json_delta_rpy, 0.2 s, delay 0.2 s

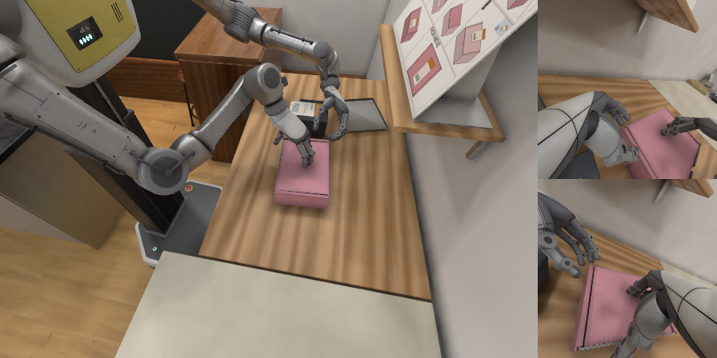R 557 70 903, -6 3 -100, 92 -39 -6, 104, tips 9 -10 133, 25 111 135, 6 115 135, -12 113 131. L 636 173 910, -35 -78 -52, -94 29 20, 51, tips 14 -26 135, 24 -93 136, 6 -92 136, -11 -80 131. Base. Camera 642 -453 1478, -18 56 -81, 96 27 -3

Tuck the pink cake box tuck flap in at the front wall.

{"right": {"grip": 0.98}, "left": {"grip": 0.35, "index": {"index_x": -0.2, "index_y": 7.6, "index_z": -0.1}, "middle": {"middle_x": 0.0, "middle_y": -5.0, "middle_z": -0.8}}}
